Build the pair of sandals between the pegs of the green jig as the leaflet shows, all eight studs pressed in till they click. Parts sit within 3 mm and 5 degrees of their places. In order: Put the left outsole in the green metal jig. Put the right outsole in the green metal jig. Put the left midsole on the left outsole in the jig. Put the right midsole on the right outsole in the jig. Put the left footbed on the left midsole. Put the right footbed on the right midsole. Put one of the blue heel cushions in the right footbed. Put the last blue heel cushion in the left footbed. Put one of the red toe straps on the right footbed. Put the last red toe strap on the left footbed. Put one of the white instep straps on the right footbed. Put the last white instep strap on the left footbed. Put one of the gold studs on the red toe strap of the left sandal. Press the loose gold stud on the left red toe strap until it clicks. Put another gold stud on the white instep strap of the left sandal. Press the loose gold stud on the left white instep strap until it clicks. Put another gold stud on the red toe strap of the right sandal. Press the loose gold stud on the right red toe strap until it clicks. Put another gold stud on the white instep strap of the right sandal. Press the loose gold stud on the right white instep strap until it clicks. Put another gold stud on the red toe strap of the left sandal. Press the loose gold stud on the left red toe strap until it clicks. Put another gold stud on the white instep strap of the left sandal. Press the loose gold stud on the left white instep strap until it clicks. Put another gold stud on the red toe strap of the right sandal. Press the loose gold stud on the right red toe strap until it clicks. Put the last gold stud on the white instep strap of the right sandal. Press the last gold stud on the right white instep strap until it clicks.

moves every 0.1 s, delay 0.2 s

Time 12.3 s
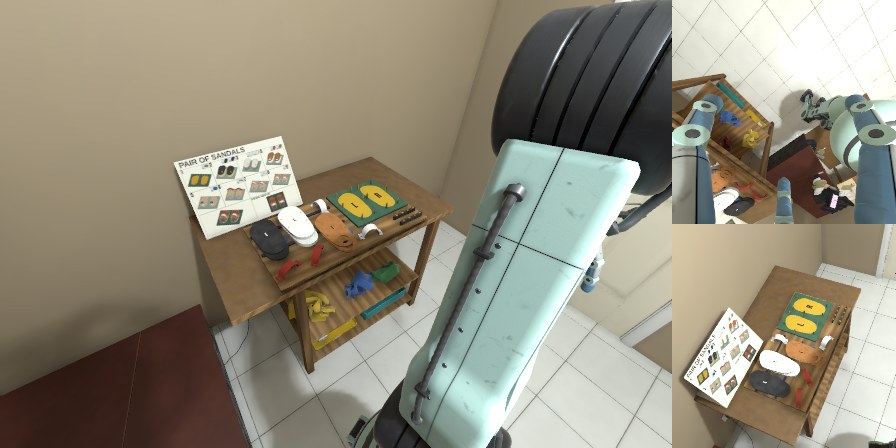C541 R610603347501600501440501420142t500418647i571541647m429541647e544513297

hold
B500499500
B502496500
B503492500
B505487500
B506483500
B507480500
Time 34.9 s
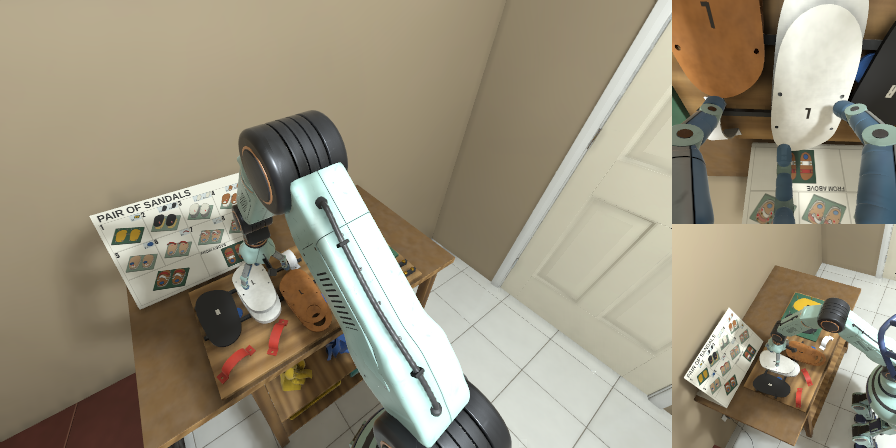C541 R440661386485597521402488488096t500421646i559534647m483510647e487539324

R460503463498501499500
R462505464499501499500
R472509473499501500500
R482512482
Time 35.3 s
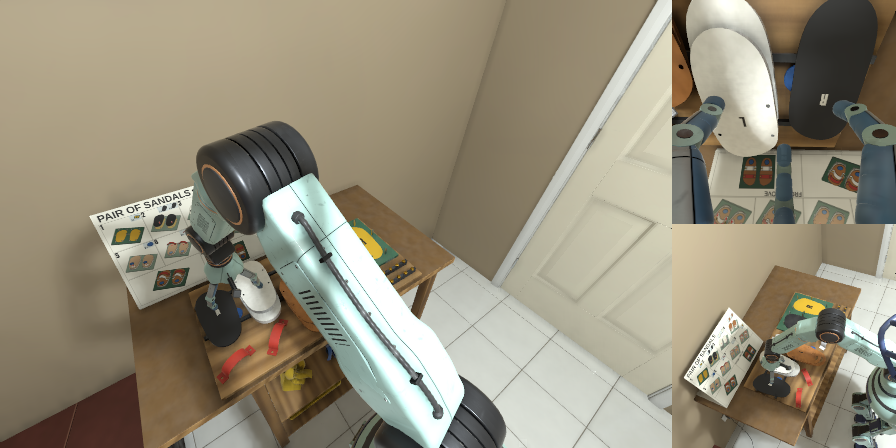C541 R421661368488598519401489491096t500421646i559534647m483510647e476541315

R492508492
R498503498500500500500
R500500500
hold
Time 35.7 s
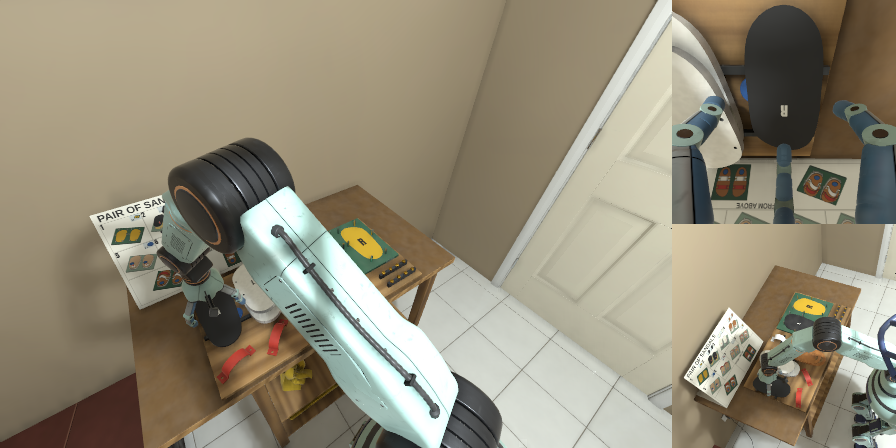C541 R414665361488598518401489492096t500421646i559534647m483510647e473543313

Rt500504500i505503499m489506500
hold
hold
Ri502501500
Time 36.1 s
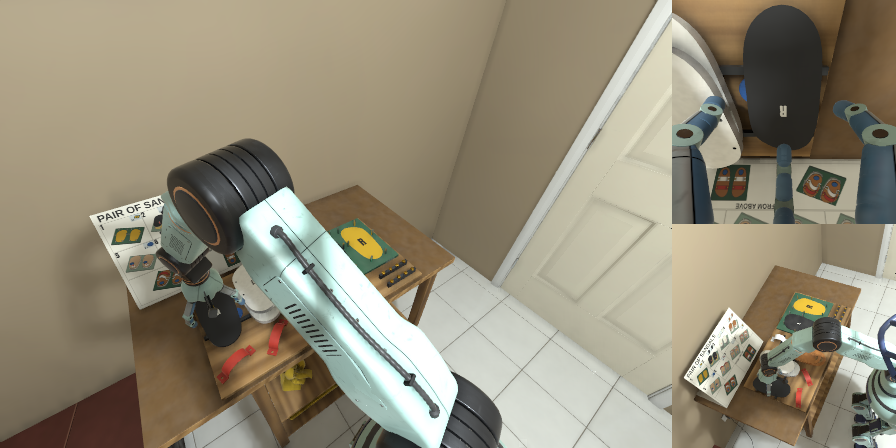C541 R414665361488598518401489492097t500422646i560535647m481511647e473543313

hold
Rt500501500
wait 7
R501502500500499500500t500499500
R501504499
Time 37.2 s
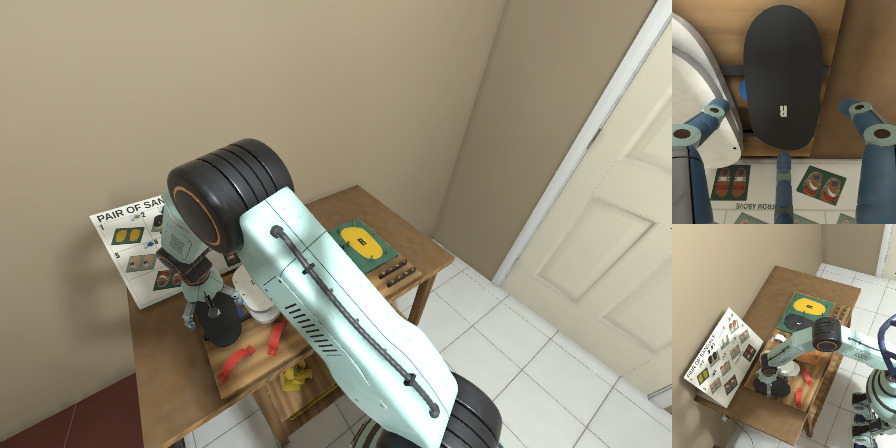C541 R414665361488598518401489492105t500426646i565537647m472516647e473543313

R501507499499499500500
R500510500
R500512500
R500513500
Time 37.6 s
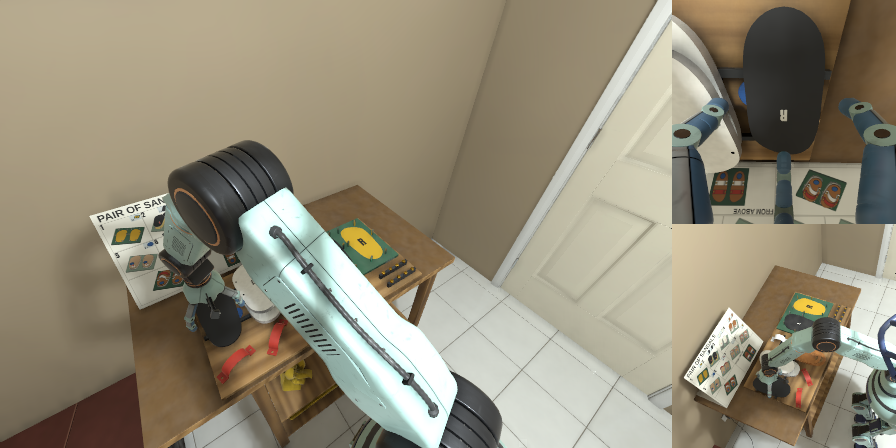C541 R414667361488598517401489490105t500425646i565537647m472516647e472544314

R500513500
R500513500t500500501
R500514500t500499501
R501515500t500502502
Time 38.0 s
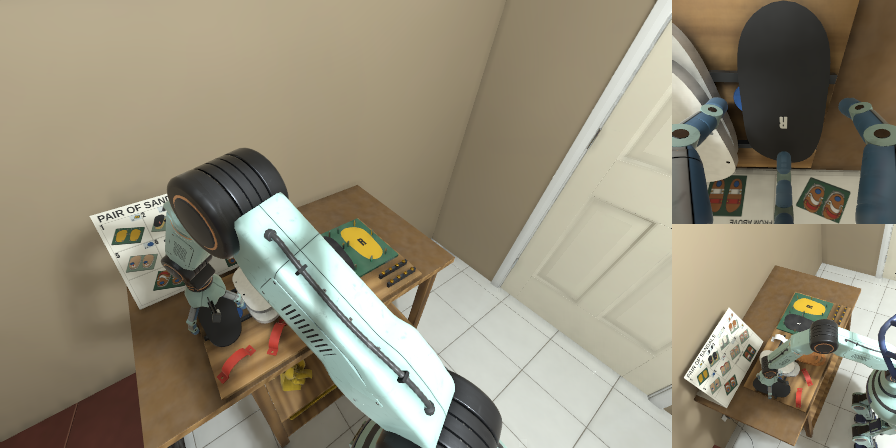C541 R414671361489598518401491490106t500424646i565537647m472516647e470547316

Rt500503503
R502514500
R496513497t500502502
R490514495498499506500t500501501
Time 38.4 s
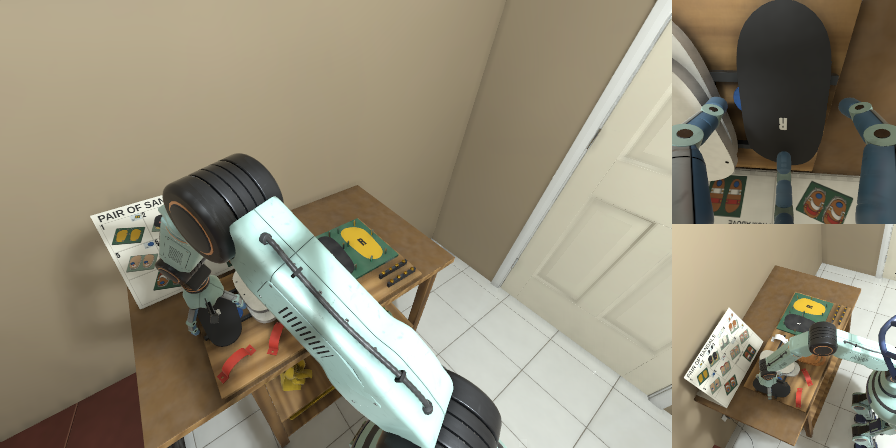C541 R413672361493598519401495491106t500423647i565537647m472516647e469548315

R492513495
R496511497
R496509504
R494509511497502506500
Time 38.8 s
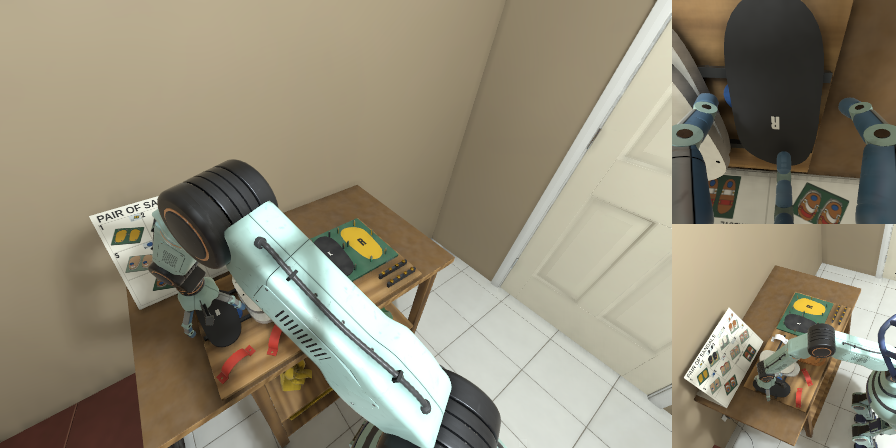C541 R411673360494598519401496489113t500414644i565537647m472516647e467550314

R491509516497502506500
R490508518
R490508518498500506500
R491508517t500513505
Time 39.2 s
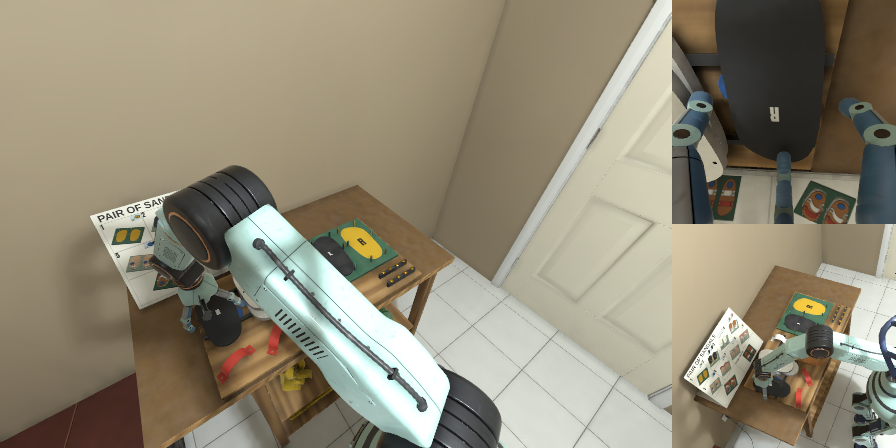C541 R408673364494598518400496493116t500409642i565537647m472516647e466553317

R494508512t500511505
Rt500506503
R499500501
hold
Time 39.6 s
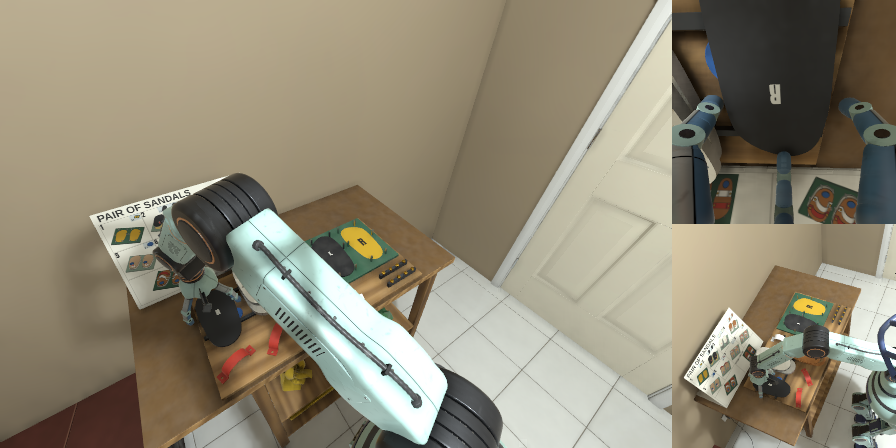C541 R406675370492598516400493494109t500419647i565537647m473516646e465558320

hold
hold
Rt500506501m498501500
hold
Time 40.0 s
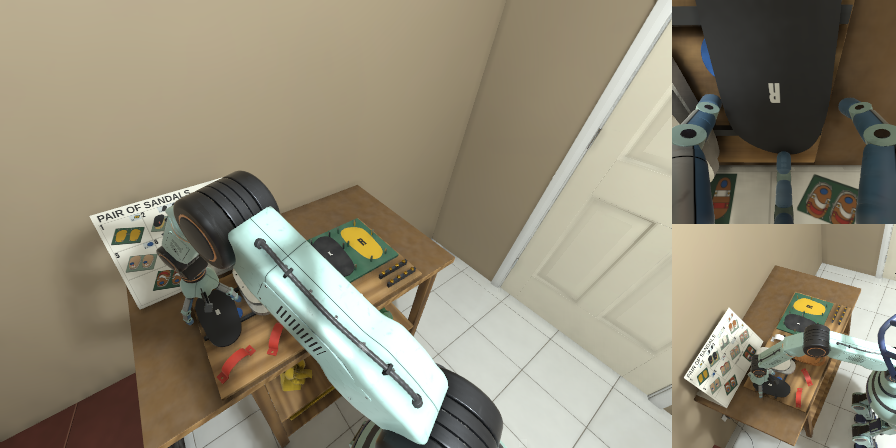C541 R406675370489598516401490493110t500417646i565537647m473516646e466557320

hold
hold
Rt500499499
Rt500497498
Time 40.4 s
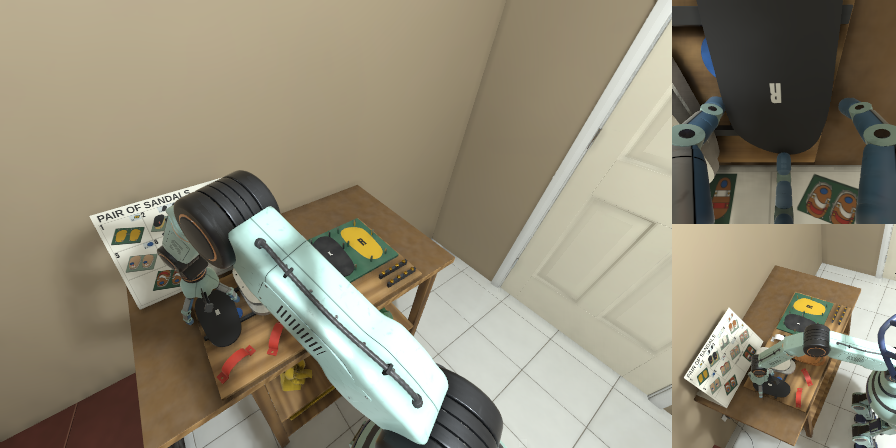C541 R406675370489598516401490493109t500421646i565537647m471517647e466557320

Rt500496498
Rt500499500
Rt500502501
Rt500503501
hold
Rt500502500
R500499500t500503500
R500492500
R500482500t500499501
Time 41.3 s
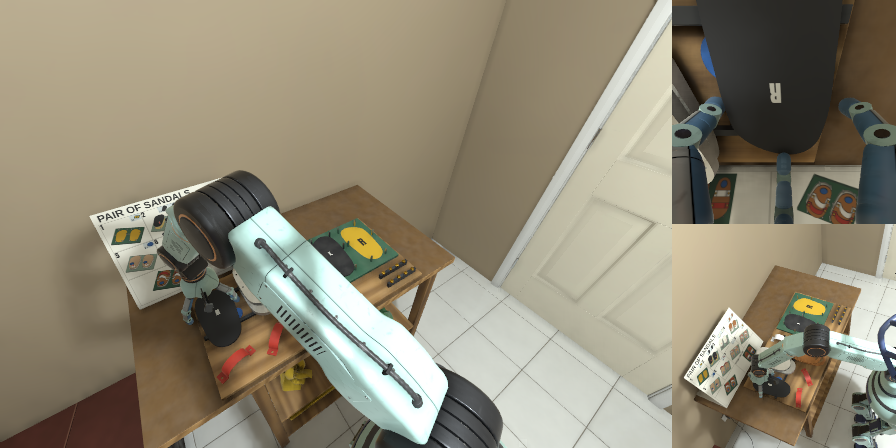C541 R406675370489598516401490493108t500423646i565537647m471517647e466557320

R500474500
R501472500
R502484500t500501500
R502501500
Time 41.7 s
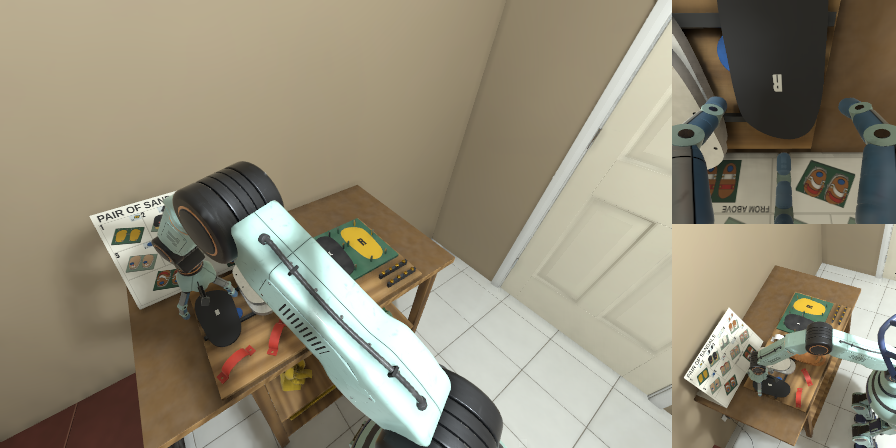C541 R406665370489598516401490493108t500422647i565537647m471517647e469551318

R501505500
Rt500501500
hold
hold
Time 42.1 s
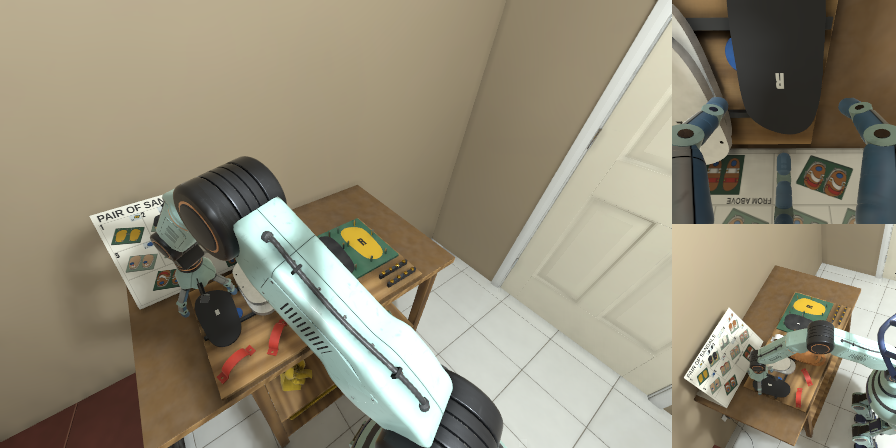C541 R406665370489598516401490493107t500424647i565537647m471517647e469551318

R501502501500498499500t500499500
R501504501499496499500
R501508501t500499500
R501511501500499500500
R500512500
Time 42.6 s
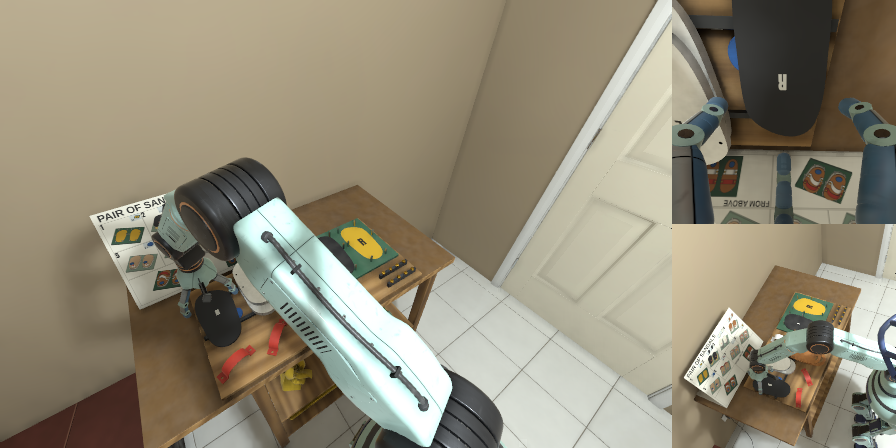C541 R407667370490598515401491489108t500423647i565537647m471517647e469552319

R500513499
R500512500
R500512500
R500509500
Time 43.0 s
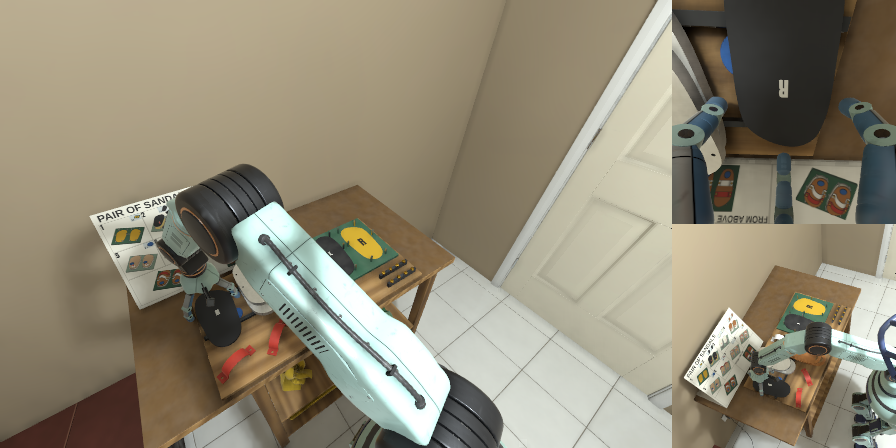C541 R407672370490598515401491489108t500423647i565537647m471517647e467555320

R500505500
R500503500
hold
hold
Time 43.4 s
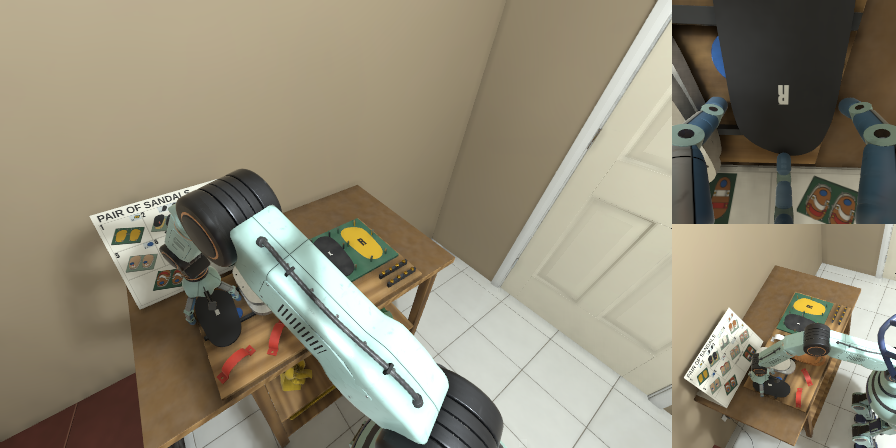C541 R407675370490598515401491489108t500423647i565537647m471517647e466557321

hold
Rt500508500i492496501
hold
Rt500509500i493496501
Rt500509499i494496500
Rt500510499i493496500
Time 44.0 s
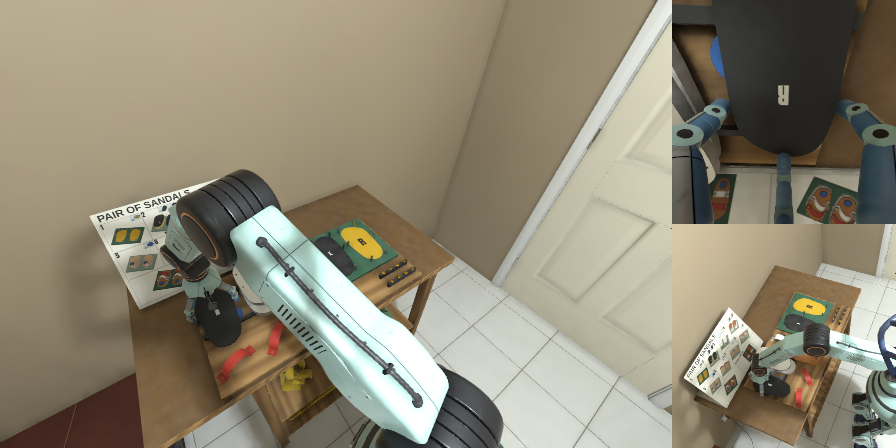C541 R407675370489598515401491489099t500429647i559535647m471517647e466557321

Rt500513499i493495500
Rt500516499
Rt500516500
Rt500513502
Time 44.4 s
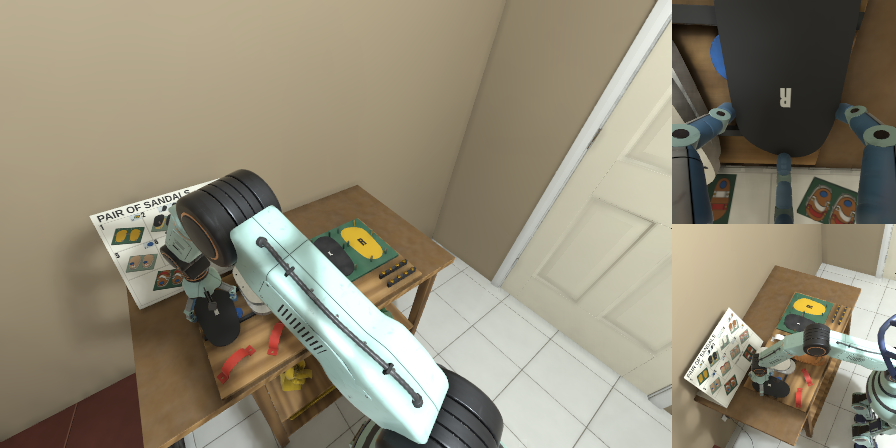C541 R407675370489598515401491489095t500436646i557536647m470517647e466557321

Rt500509504i493491502
hold
hold
R500490500
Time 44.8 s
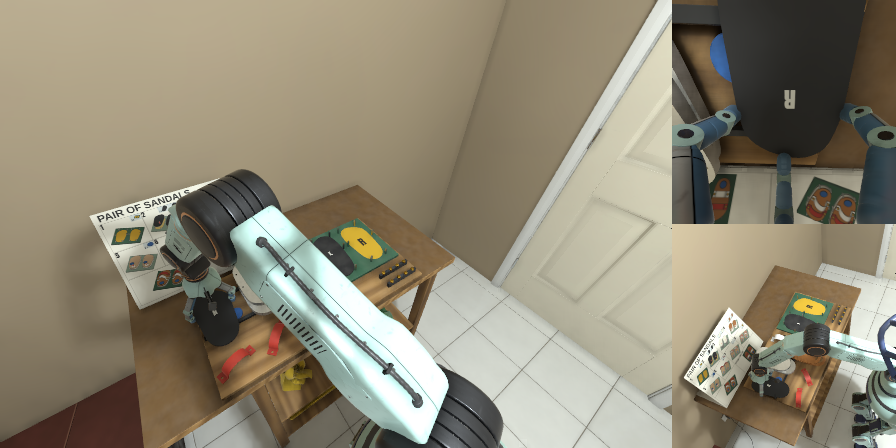C541 R407675370489598515401491489094t500441647i559539646m470517646e466557321

R500480500
R502470501
R505466503
R512472508
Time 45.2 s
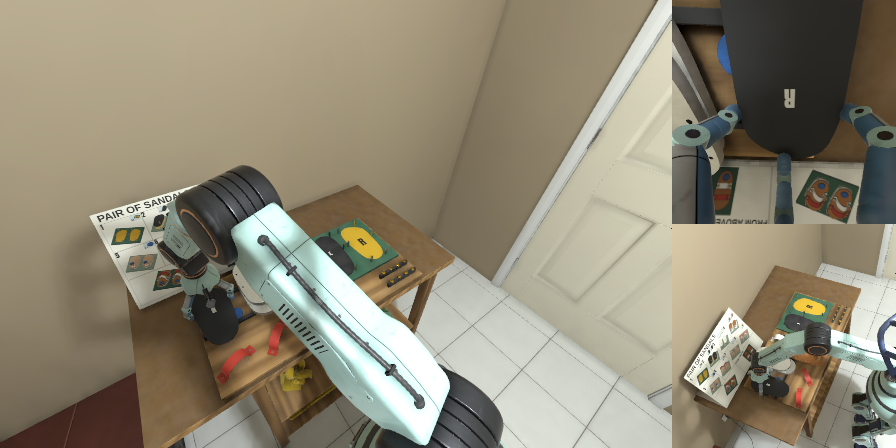C541 R407671370489598515401491489094t500441649i559539646m470517647e468554320

R517482512
R512492509
hold
hold
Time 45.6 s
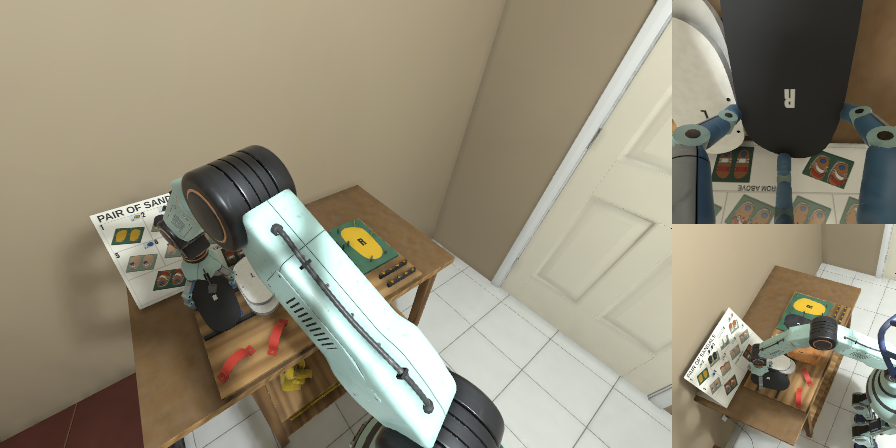C541 R411659373489598515401491489094t500441649i559539646m470517647e473547319

hold
R511500508
R523500517
R533499524
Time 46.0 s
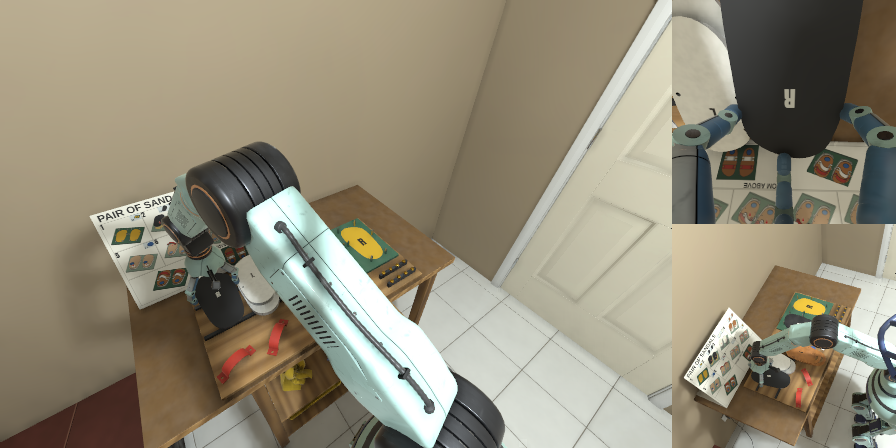C541 R413659374489598515401491489094t500441649i559539646m470517647e475546320

R540499528500501500500
R543500529
R543500530
R543500531
